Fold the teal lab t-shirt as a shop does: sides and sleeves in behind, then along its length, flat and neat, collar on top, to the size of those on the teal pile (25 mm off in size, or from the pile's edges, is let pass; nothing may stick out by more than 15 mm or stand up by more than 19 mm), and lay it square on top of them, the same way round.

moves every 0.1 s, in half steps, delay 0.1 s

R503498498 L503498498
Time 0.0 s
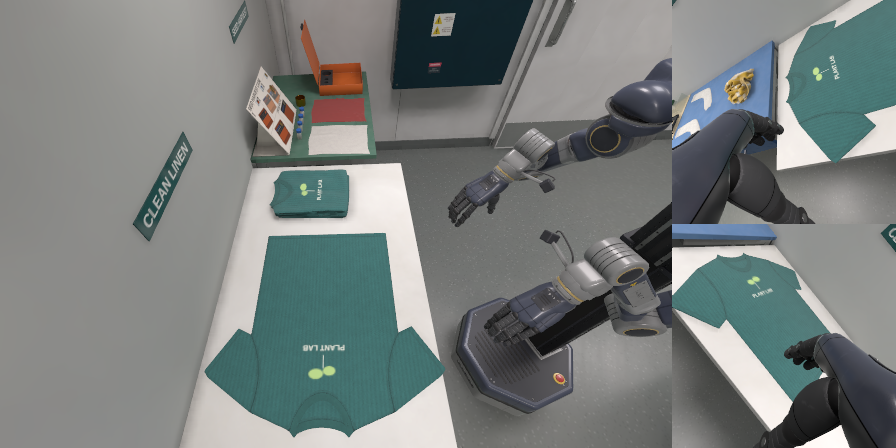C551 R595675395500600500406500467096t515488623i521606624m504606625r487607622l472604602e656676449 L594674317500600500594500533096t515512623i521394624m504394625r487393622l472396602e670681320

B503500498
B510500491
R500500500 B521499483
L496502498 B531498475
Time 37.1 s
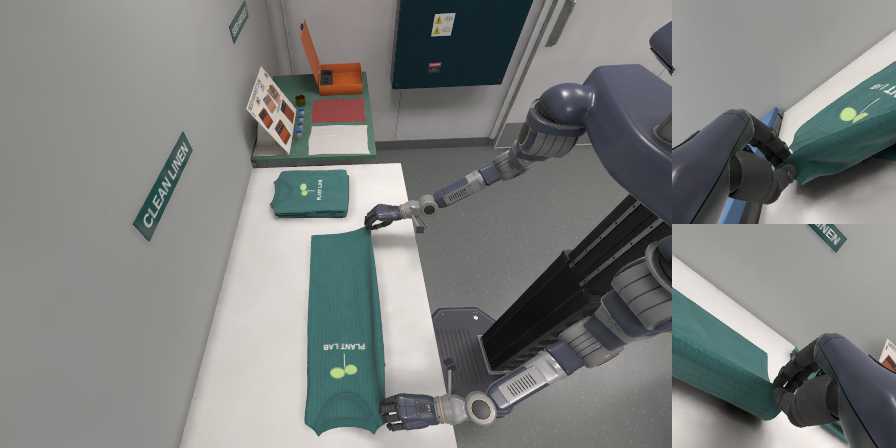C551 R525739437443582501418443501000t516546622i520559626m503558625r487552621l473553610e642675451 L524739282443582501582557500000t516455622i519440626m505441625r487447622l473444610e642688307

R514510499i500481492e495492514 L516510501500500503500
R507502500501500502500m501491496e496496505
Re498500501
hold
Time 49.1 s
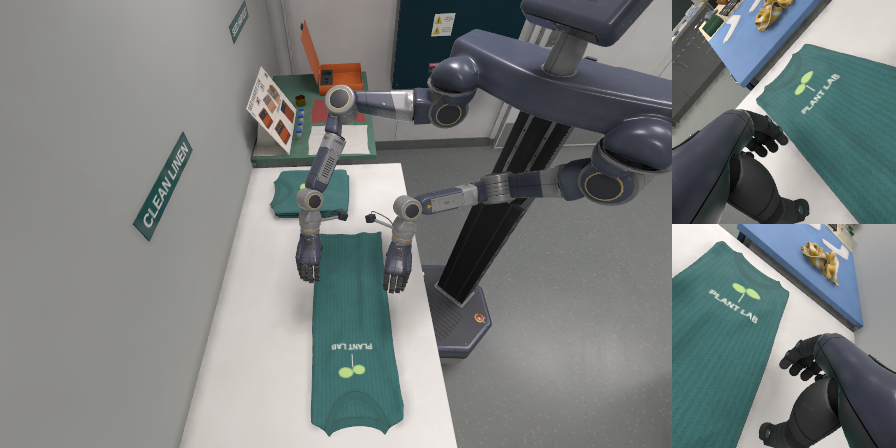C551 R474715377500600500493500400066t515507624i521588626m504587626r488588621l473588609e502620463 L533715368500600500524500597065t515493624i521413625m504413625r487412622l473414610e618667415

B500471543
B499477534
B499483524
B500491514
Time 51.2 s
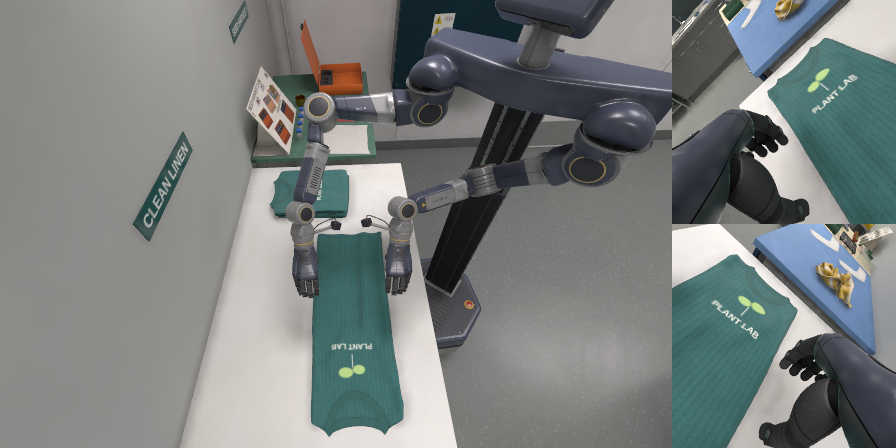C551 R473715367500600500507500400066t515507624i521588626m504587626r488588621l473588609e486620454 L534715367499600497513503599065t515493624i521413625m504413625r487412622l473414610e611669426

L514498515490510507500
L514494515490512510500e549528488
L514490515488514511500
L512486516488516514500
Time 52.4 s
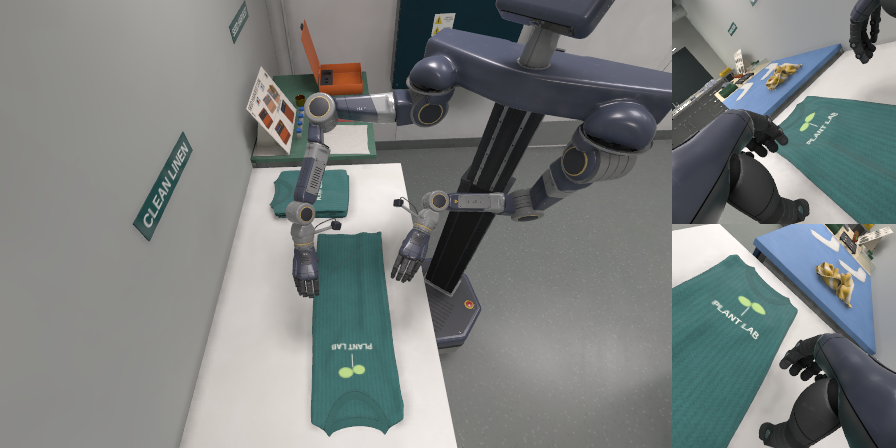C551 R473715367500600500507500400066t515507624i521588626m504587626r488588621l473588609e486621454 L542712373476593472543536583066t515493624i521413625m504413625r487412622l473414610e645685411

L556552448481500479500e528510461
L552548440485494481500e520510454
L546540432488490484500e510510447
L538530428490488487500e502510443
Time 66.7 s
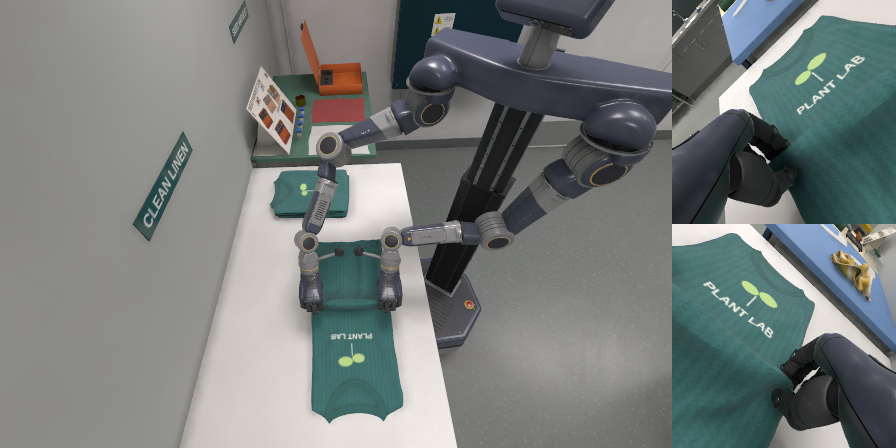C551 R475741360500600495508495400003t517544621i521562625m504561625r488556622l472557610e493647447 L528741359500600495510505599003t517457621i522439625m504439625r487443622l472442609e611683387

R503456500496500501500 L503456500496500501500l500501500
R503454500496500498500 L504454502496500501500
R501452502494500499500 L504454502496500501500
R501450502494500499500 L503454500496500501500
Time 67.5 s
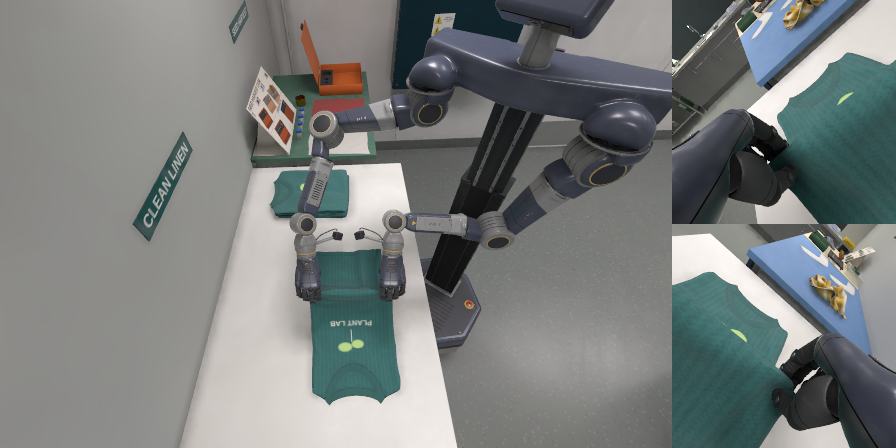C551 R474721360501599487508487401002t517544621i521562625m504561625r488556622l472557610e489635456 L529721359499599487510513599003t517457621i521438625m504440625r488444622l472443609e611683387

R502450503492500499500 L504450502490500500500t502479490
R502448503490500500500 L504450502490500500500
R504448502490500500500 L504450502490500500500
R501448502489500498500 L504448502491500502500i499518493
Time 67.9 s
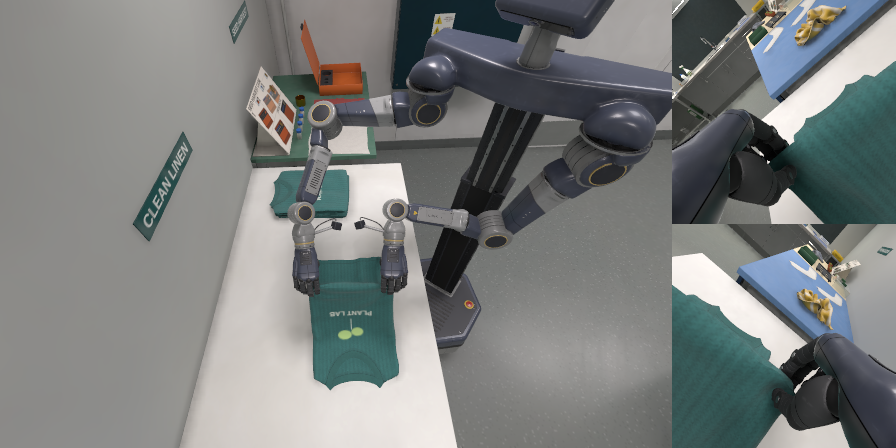C551 R474710360501598480508480402002t517544621i521562625m504561625r488556622l472557610e488631462 L529710359498598480510520597003t517456621i521438626m504440625r488444622l472443609e610682387

R502448503490500497500e501486522 L504448502491500502500
R504448502492500499500e501480522 L504450505490498500500m501509496
R502448503490500500500e502486519 L502450503490498500500
R502450503490500500500e504492522 L502450503491500502500
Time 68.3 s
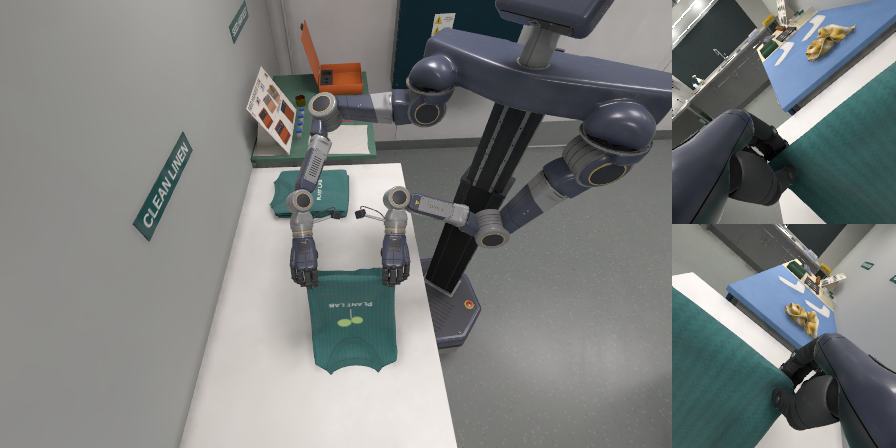C551 R474697360502596472508472404002t517545621i521562626m504561625r488556622l472557610e489626469 L529697360498596472509528596002t517456621i521438626m504440625r488444622l472443609e606680388

R502450503492500499500e503492518 L504450502491500502500
R504448502492500499500e503490518 L505450504491500502500
R504448502492500499500e505490519 L502450503491500502500
R502452503492500499500e504494515 L502450503490500500500
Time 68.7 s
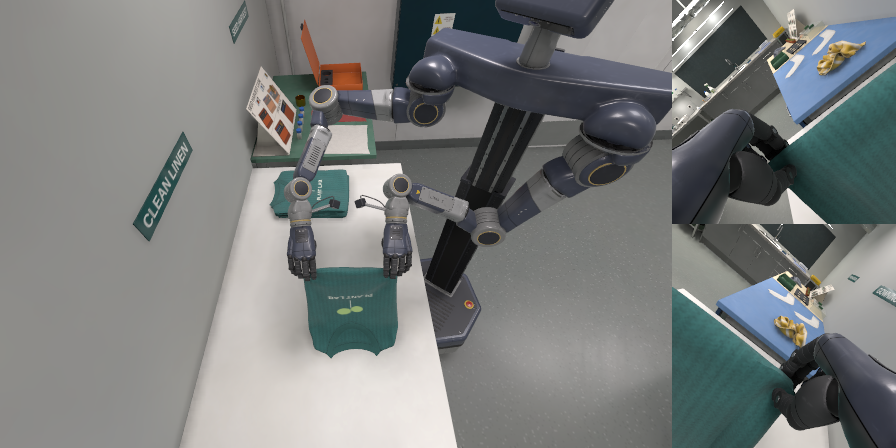C551 R474686360503594466508466406002t517545621i521562626m504561625r488556622l472557610e490623473 L529686360496594466509534594002t517456621i521438626m504440625r488444622l472443609e604679388

R502452503492500499500i499482493e504492515 L504452502491500502500
R504452502492500499500 L504454502493500500500e488492514
R504454502492500499500e505502514 L504454502493500500500e488490524
R502456503493500500500e507510515 L504454505491500502500e488488524
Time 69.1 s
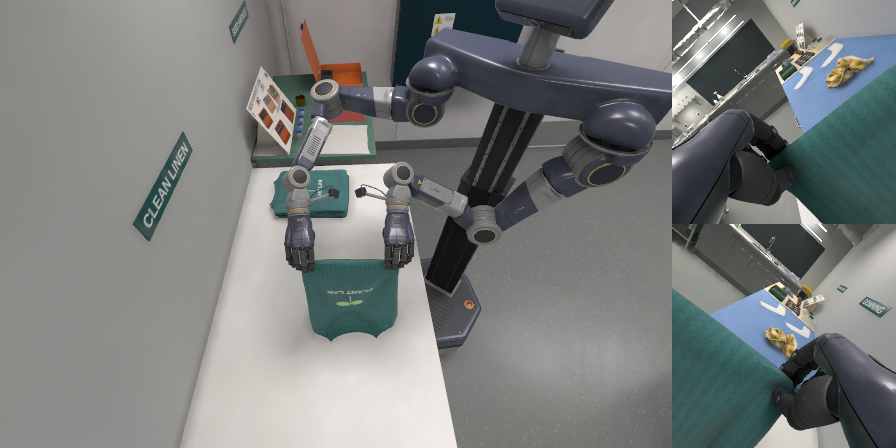C551 R474677361503592461507461408002t517545621i521562626m504561625r488556622l472557610e490622476 L529677360496592461509539591002t517456621i521438626m504439625r488444622l472443609e601677390

R502456503494500499500 L504458502491500502500e490490523
R504458502494500499500 L504460502493500500500e490490523
R504460502493500500500 L504460502493500500500e490488523
R504462502493500500500 L504462502494500502500e491488524
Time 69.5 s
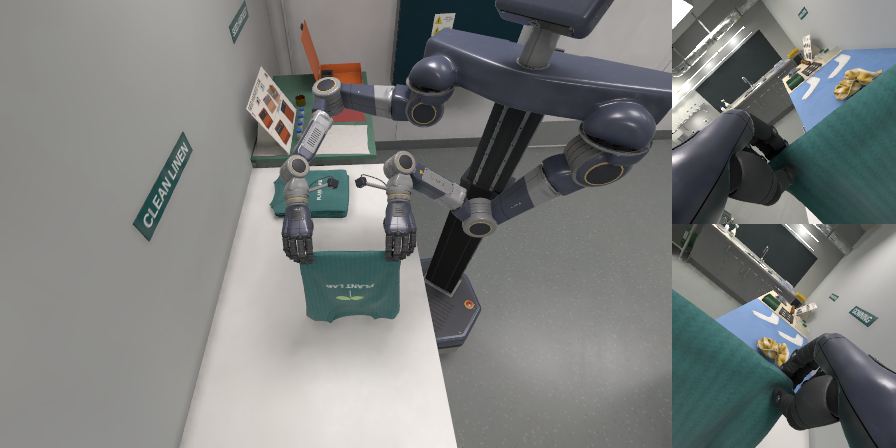C551 R474668361504590456507456410002t517545621i521562626m504561625r488556622l472557610e492621479 L529668361496590456509545589002t517456621i521438626m504439625r488444622l472443609e599675395

R502462503493500498500 L502464503494500502500e491488524
R502466503494500499500 L504466505493500500500e491488524
R504468502494500499500 L504468502e493488523
R503470500494500499500 L504472502496500501500e494490515
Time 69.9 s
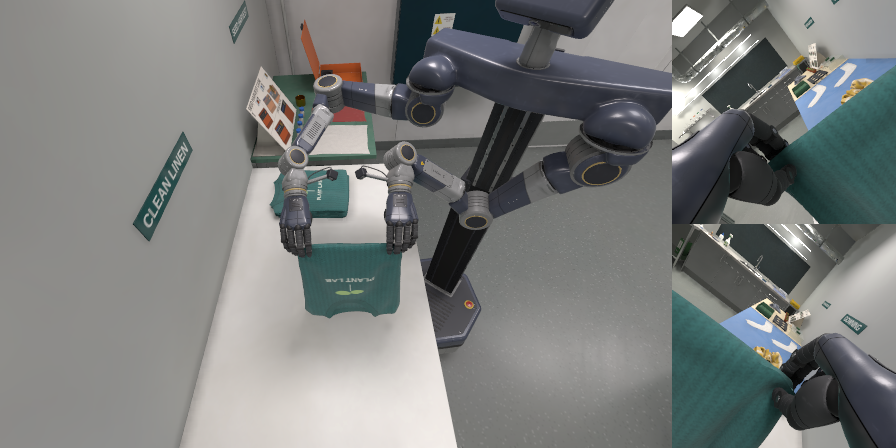C551 R474660361504588452507452413002t517545621i521562626m504561626r488556622l472557610e492620481 L529660361495587452509549587002t517456621i521438626m504439625r488444622l472443609e598673400

R503482500 L504484502
hold
Li499519493
hold
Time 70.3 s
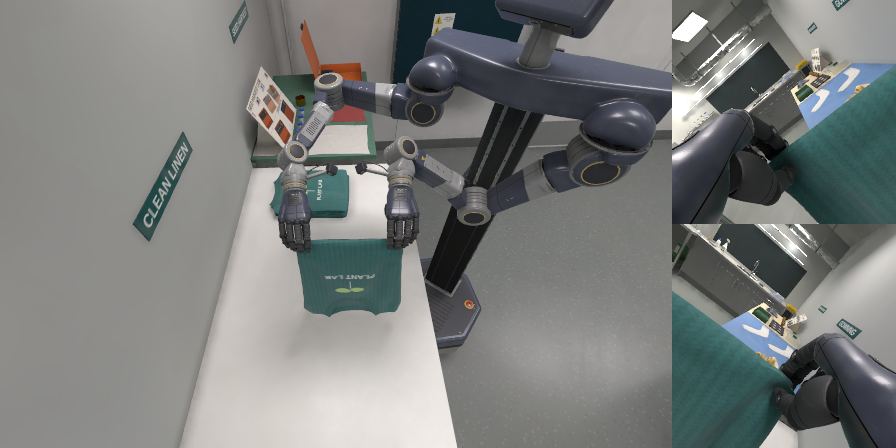C551 R474656361504587450507450414002t517545621i521562626m504561626r488556622l472557610e493619482 L529656361495586450509550586002t517456621i521438626m504439625r488444622l472443609e597672402

hold
Lt501479490r500502500
R506496501 L506498501
hold
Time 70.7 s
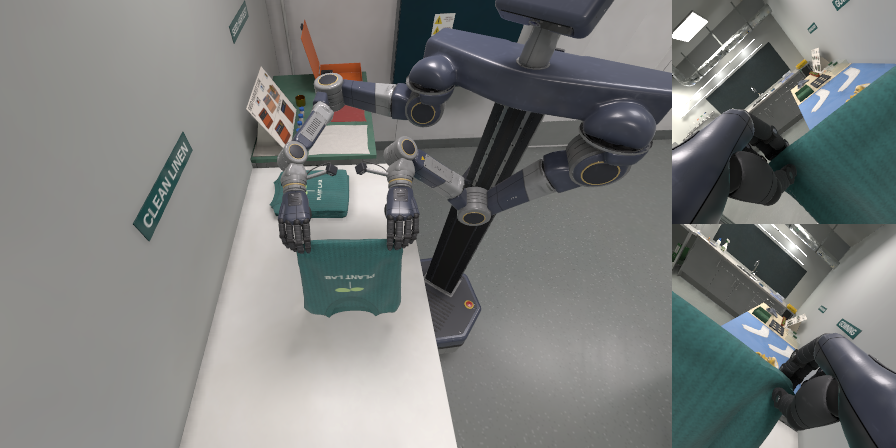C551 R474656361504587450507450414002t517545621i521562626m504561626r488556622l472557610e493620482 L529656361495586450509550586002t517456621i521438626m504439625r488444622l472443609e597672402

Ll501501500
hold
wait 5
B499498495
B498494485
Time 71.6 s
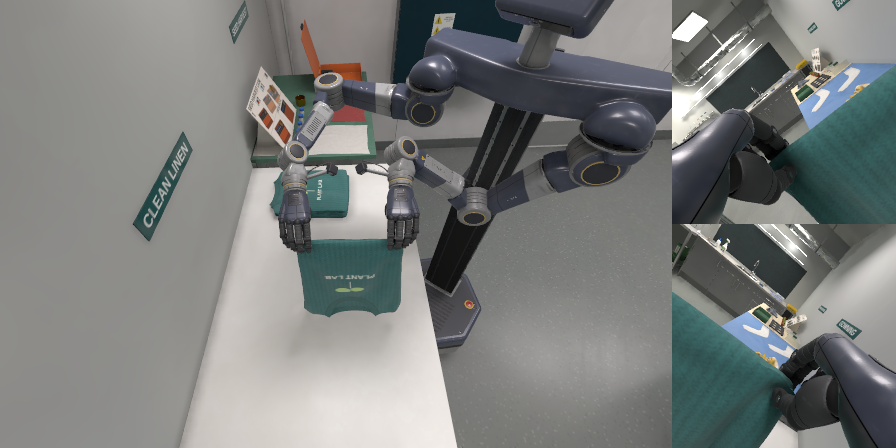C551 R474656361504587450507450414002t517545621i521562626m504561626r488556622l472557610e493619482 L529656361495586450509550586002t517456621i521438626m504439625r488444622l473444609e597672402

B497490474
R500498507 B495486465
B493482456
B492479447
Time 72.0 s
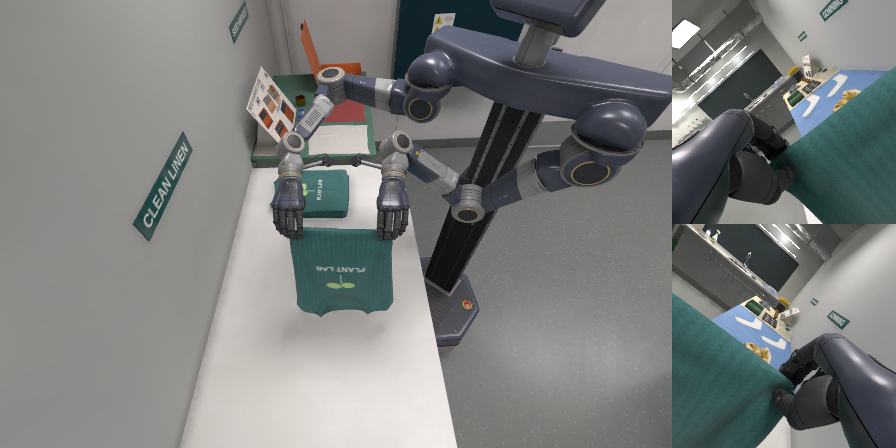C551 R466656378500587450499450413002t517545621i521562626m504561626r488556622l472557610e496619501 L520656373491587451516550585002t517455621i521438626m504439625r488444622l473444609e591672410

B491477439
B489475433
Rt502519491 B488472429
B488471425
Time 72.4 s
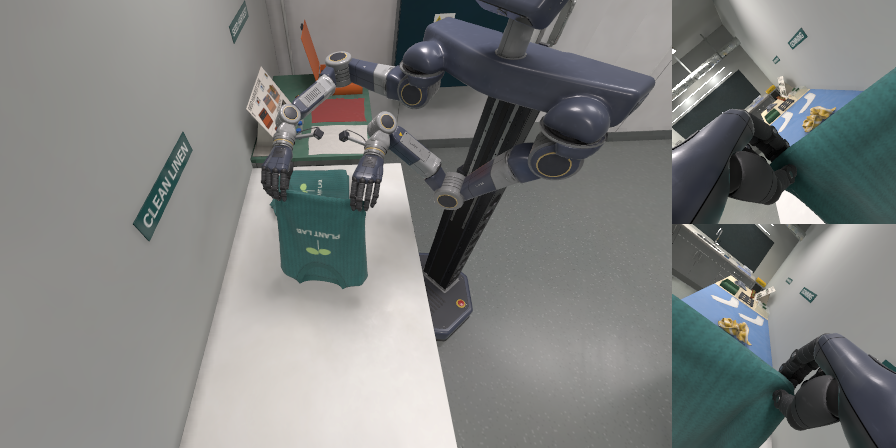C551 R453656418490587451483450415002t516545621i521562626m504562626r488556622l472557610e506619534 L505656403481586453532550580002t518455621i521438626m504439625r488444622l473444609e581672426

B488471422
Rl500499500 B488470422
B488470423
B488471425
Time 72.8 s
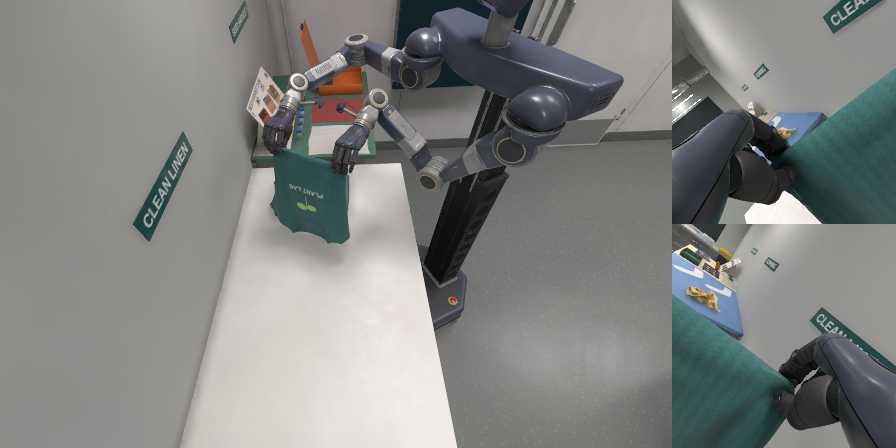C551 R448656464480587454465450421002t516545621i521562626m504562626r488556622l472557610e521619561 L496656438472586458548550572002t518455621i521438626m504439625r488445622l473444609e575672442

Rm500489496 B488473428
B489475434
Rr500499500 B491477440
Rt503520490i499482493 B492479447
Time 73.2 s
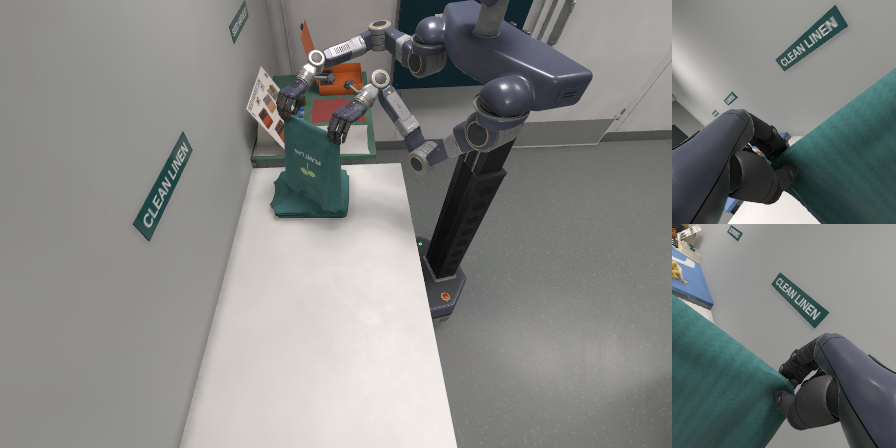C551 R453656512471586459449450430002t515545621i521562626m504561626r488556622l472556610e546619590 L494656476464586465563550559002t519455621i521438626m504440625r488445622l473444609e572672462

Rr500498499 B494483456
B495487465
B497490475
Rr500499500 Lt500479489 B498494485
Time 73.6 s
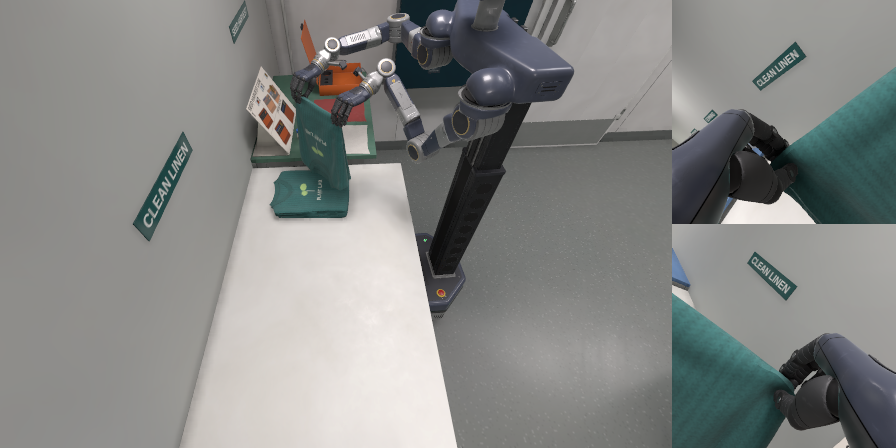C551 R461656541465586464439450438002t515544621i520562625m503561626r487555622l472556610e564619606 L497656500459586471570550550002t519455622i521437626m504440625r488445622l473444609e573672475

hold
hold
hold
hold
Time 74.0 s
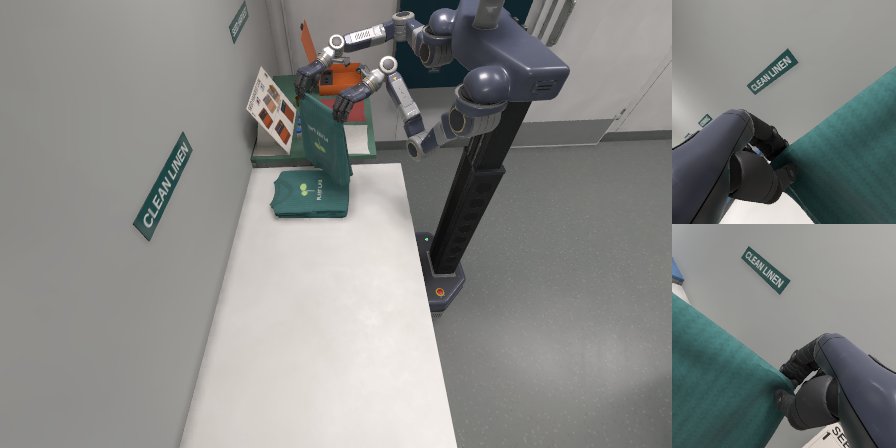C551 R463656546464587465438450440002t515544621i520562625m503561626r487555622l472556610e568619608 L498656503458586472572550548002t519455621i521438626m504440625r488445622l473444609e573672477

hold
hold
hold
hold
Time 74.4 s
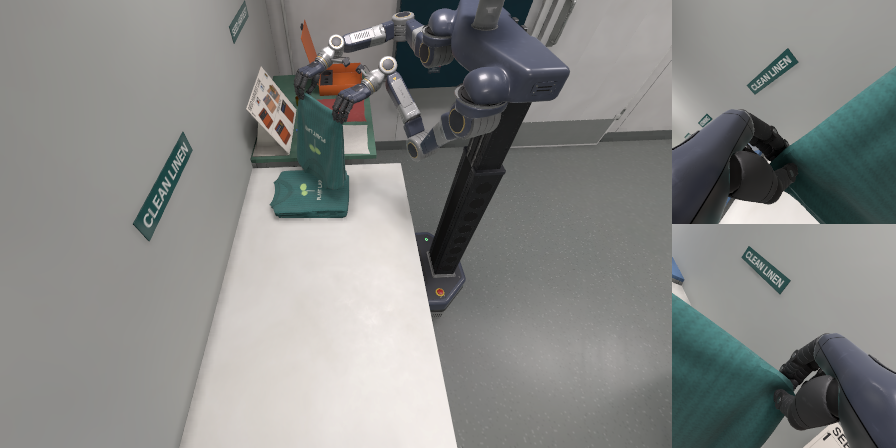C551 R463656546464587465438450440002t515544621i520562625m503561626r487555622l472556610e568619608 L498656504458586472572550548001t519455621i521438626m504440625r488445622l473444609e573672477

hold
hold
hold
hold
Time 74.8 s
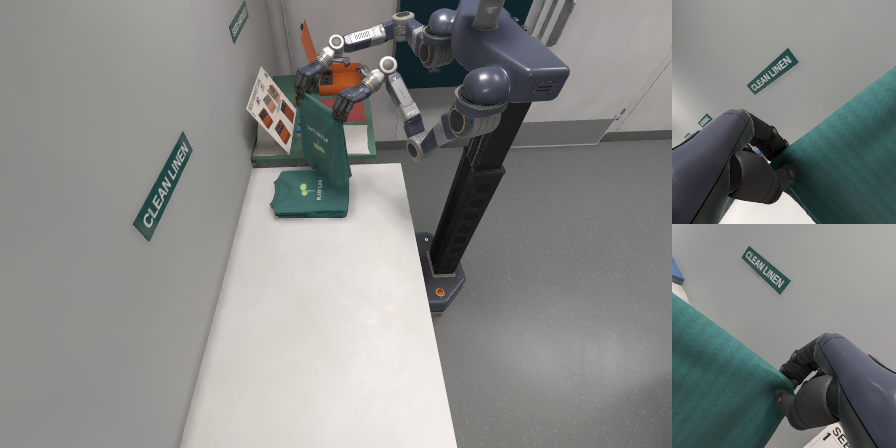C551 R463656546464587465438450440002t515544621i520562625m503561626r487555622l472556610e568619608 L498656503458586472572550548001t519455621i521438626m504440625r488445622l473444609e573672477

hold
hold
L503498498
hold
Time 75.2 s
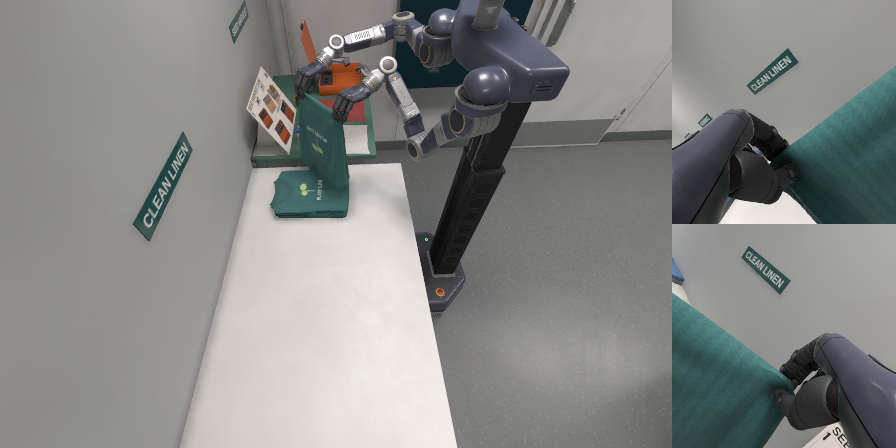C551 R463656546464587465438450440002t515544621i520562625m503561626r487555622l472556610e568619608 L498656504458586472572550548001t519455621i521438626m504440625r488445622l473444609e573672477

hold
hold
hold
hold
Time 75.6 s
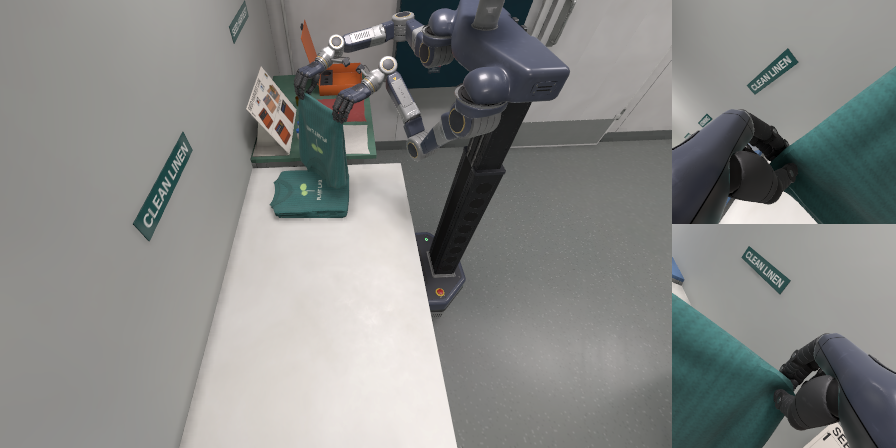C551 R463656546464587465438450440002t515544621i520562625m503561626r487555622l472556610e568619608 L498656504458586472572550548001t519455621i521438626m504440625r488445622l473444609e573672477

hold
hold
hold
hold
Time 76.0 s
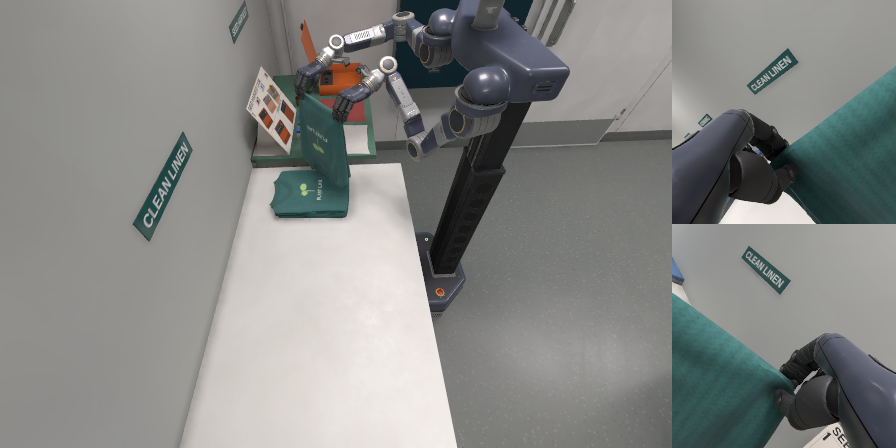C551 R463656546464587465438450440002t515544621i520562625m503561626r487555622l472556610e568619608 L498656504458586472572550548001t519455621i521438626m504440625r488445622l473444609e573672477

hold
hold
hold
hold
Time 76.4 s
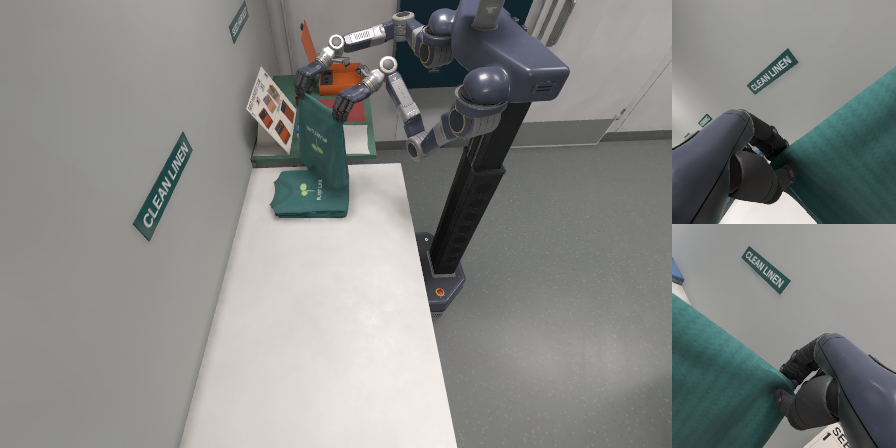C551 R463656546464587465438450440002t515544621i520562625m503561626r487555622l472556610e568619608 L498656504458586472572550548001t519455621i521438626m504440625r488445622l473444609e573672477

hold
hold
hold
hold
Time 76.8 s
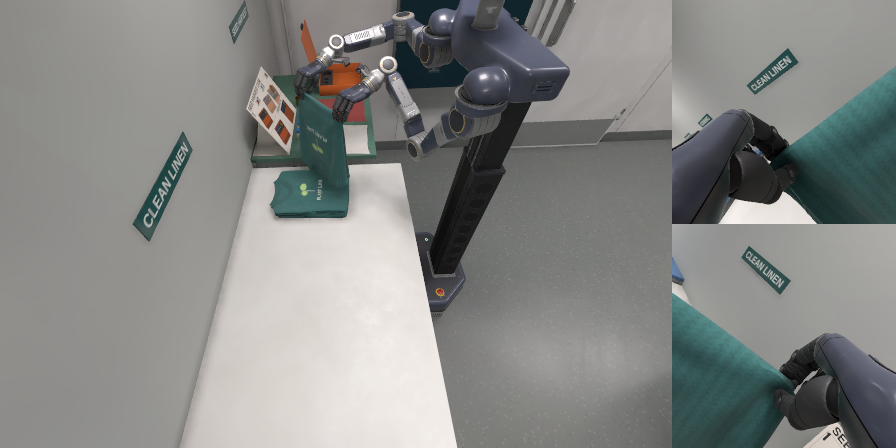C551 R463656546464587465438450440002t515544621i520562625m503561626r487555622l472556610e568619608 L498656504458586472572550548001t519455621i521438626m504440625r488445622l473444609e573672477

hold
hold
hold
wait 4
Re499514498
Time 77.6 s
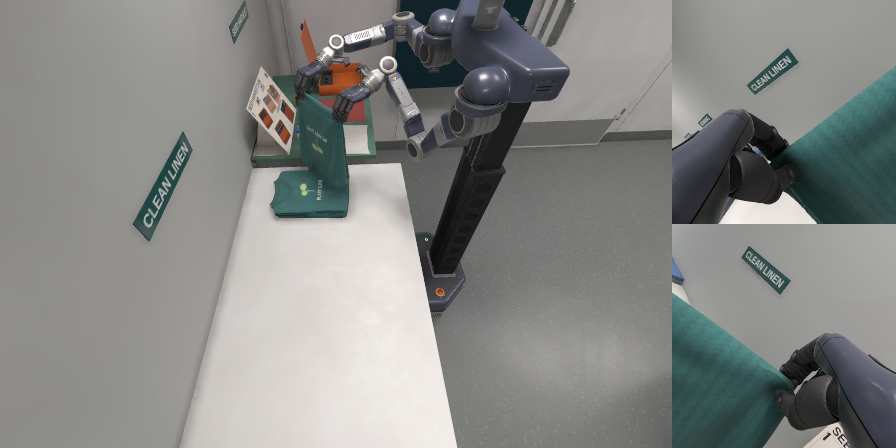C551 R463656546464587465438450440002t515544621i520562625m503561626r487555622l472556610e568619608 L498656504458586472572550548001t519455621i521438626m504440625r488445622l473444609e573672477

Re500532497
Re504552495
Re503564490
Re499566486
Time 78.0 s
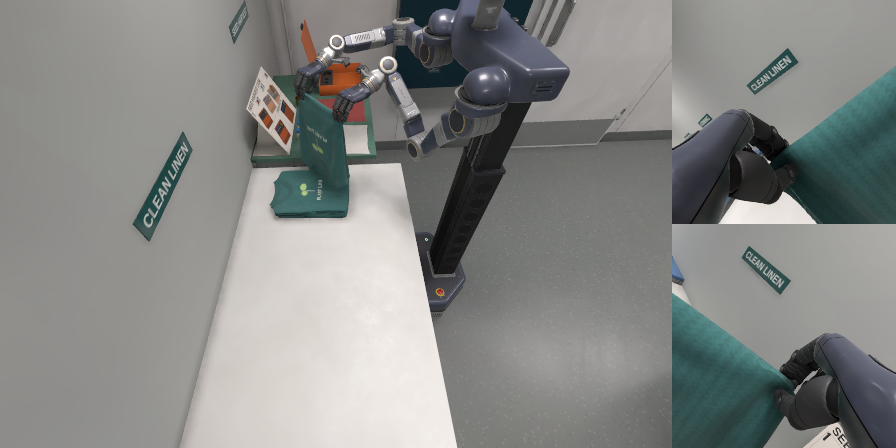C551 R463656546464587465438450440002t515544621i520562625m503561626r487555622l472556610e569626608 L498656504458586472572550548001t519455621i521438626m504440625r488445622l473444609e573672477

Re495566481
Re495568476
Re493570470
Re489568466
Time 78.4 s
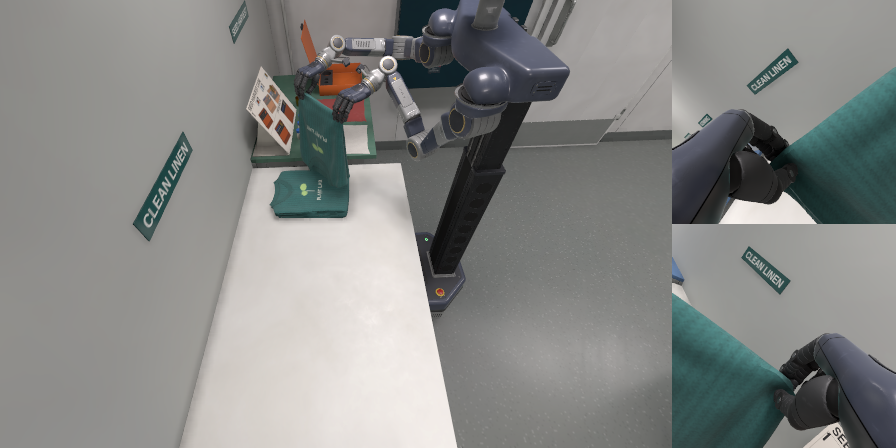C551 R463656546464587465438450440002t515544621i520562625m503561626r487555622l472556610e568644602 L498656504458586472572550548001t519455621i521438626m504440625r488445622l473444609e573672477

Re487564462
Re484560459
Re480556455
Re480548455 L500498497
